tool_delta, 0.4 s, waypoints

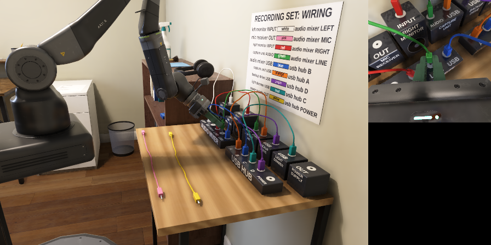R 134 324 900, 75 62 -21, -27 0 -96, 11. Base. Camera 1153, 0 34 94, 100 0 0

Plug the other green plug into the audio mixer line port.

R497500503500500500489 B500500500
